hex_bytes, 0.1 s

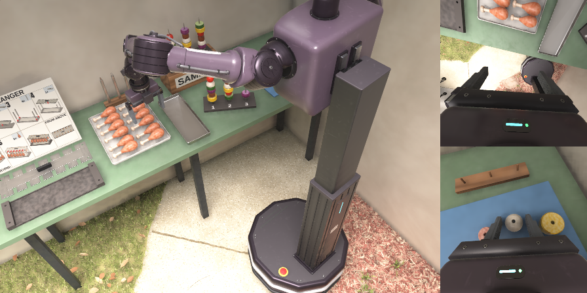R 333 1215 1636, -25 71 66, 93 0 36, 51. L -330 952 1001, 0 100 0, 78 0 63, 110. Base. Camera 1245, -5 76 65, 100 7 0

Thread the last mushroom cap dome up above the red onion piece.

800800800800800800896800800800800800800000800800800
